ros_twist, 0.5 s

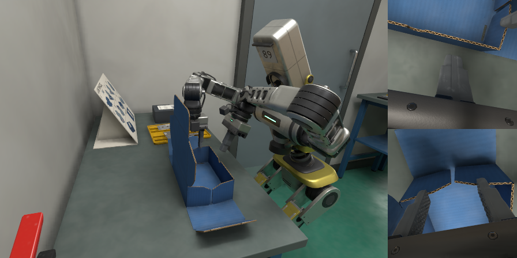R 441 -13 886, 0 0 -100, -100 0 0, 62. L 334 50 894, 41 0 -91, -1 -100 0, 0. Base. Camera 661 690 1269, -29 -87 -39, -95 30 3

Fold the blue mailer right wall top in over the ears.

right_twist: {linear: {x: 0.000, y: 0.000, z: 0.000}, angular: {x: 0.00, y: 0.00, z: 0.00}}
right_gripper: {position: 0.062}
left_twist: {linear: {x: 0.047, y: 0.212, z: 0.051}, angular: {x: -0.01, y: 0.11, z: -0.02}}
left_gripper: {position: 0.029}
cmd_vel: {linear: {x: 0.000, y: 0.000}, angular: {z: 0.000}}
